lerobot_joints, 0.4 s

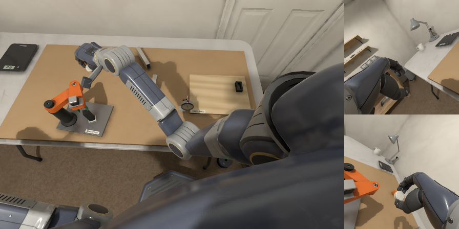R joints -29 33 9 82 5 -51 -13, 627 49 236, 42 19 -89, 77 44 46, 24, tips 15 26 124, 23 64 126, 6 64 125, -10 43 56, -22 41 51. L joints -3 11 46 111 5 -53 -13, 471 486 231, 42 29 -86, -70 -50 -51, 40, tips 15 -19 125, 24 -74 125, 6 -74 126, -10 -40 66, -21 -39 59. Torso joints 620. Base. Head -27 63. Camera 89 -28 708, 40 -21 -89, -46 -89 0
{"right_j1.pos": -28.7, "right_j2.pos": 33.1, "right_j3.pos": 9.4, "right_j4.pos": 82.3, "right_j5.pos": 5.1, "right_j6.pos": -51.4, "right_j7.pos": -12.8, "right_grip.pos": 24, "right_thumb_x.pos": 14.7, "right_thumb_y.pos": 25.5, "right_thumb_z.pos": 124.3, "right_index_x.pos": 23.5, "right_index_y.pos": 63.8, "right_index_z.pos": 125.7, "right_middle_x.pos": 5.6, "right_middle_y.pos": 64.4, "right_middle_z.pos": 125.2, "right_ring_x.pos": -10.0, "right_ring_y.pos": 42.9, "right_ring_z.pos": 56.2, "right_little_x.pos": -22.0, "right_little_y.pos": 41.5, "right_little_z.pos": 51.3, "left_j1.pos": -2.5, "left_j2.pos": 11.2, "left_j3.pos": 45.7, "left_j4.pos": 111.5, "left_j5.pos": 4.8, "left_j6.pos": -52.7, "left_j7.pos": -13.1, "left_grip.pos": 42, "left_thumb_x.pos": 15.2, "left_thumb_y.pos": -18.9, "left_thumb_z.pos": 124.8, "left_index_x.pos": 23.7, "left_index_y.pos": -73.9, "left_index_z.pos": 125.0, "left_middle_x.pos": 6.3, "left_middle_y.pos": -74.2, "left_middle_z.pos": 125.8, "left_ring_x.pos": -9.9, "left_ring_y.pos": -40.2, "left_ring_z.pos": 66.1, "left_little_x.pos": -21.1, "left_little_y.pos": -39.4, "left_little_z.pos": 59.5, "t1.pos": 619.8, "forward.pos": 0.0, "left.pos": 0.0, "turn_left.pos": 0.0, "pan.pos": -27.2, "tilt.pos": 63.0}

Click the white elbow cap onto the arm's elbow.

{"right_j1.pos": -32.1, "right_j2.pos": 50.8, "right_j3.pos": 7.5, "right_j4.pos": 60.5, "right_j5.pos": -2.9, "right_j6.pos": -63.2, "right_j7.pos": -4.3, "right_grip.pos": 10, "right_thumb_x.pos": 14.7, "right_thumb_y.pos": 32.0, "right_thumb_z.pos": 123.3, "right_index_x.pos": 23.6, "right_index_y.pos": 60.7, "right_index_z.pos": 124.6, "right_middle_x.pos": 6.1, "right_middle_y.pos": 61.9, "right_middle_z.pos": 124.2, "right_ring_x.pos": -10.0, "right_ring_y.pos": 42.9, "right_ring_z.pos": 57.2, "right_little_x.pos": -21.6, "right_little_y.pos": 41.4, "right_little_z.pos": 51.8, "left_j1.pos": -2.5, "left_j2.pos": 11.2, "left_j3.pos": 45.7, "left_j4.pos": 111.5, "left_j5.pos": 4.9, "left_j6.pos": -52.8, "left_j7.pos": -13.2, "left_grip.pos": 42, "left_thumb_x.pos": 15.3, "left_thumb_y.pos": -19.6, "left_thumb_z.pos": 124.8, "left_index_x.pos": 23.7, "left_index_y.pos": -73.9, "left_index_z.pos": 124.9, "left_middle_x.pos": 6.3, "left_middle_y.pos": -74.3, "left_middle_z.pos": 125.8, "left_ring_x.pos": -10.0, "left_ring_y.pos": -40.4, "left_ring_z.pos": 65.7, "left_little_x.pos": -21.6, "left_little_y.pos": -39.3, "left_little_z.pos": 58.9, "t1.pos": 619.8, "forward.pos": 0.0, "left.pos": 0.1, "turn_left.pos": 0.0, "pan.pos": -27.2, "tilt.pos": 63.0}
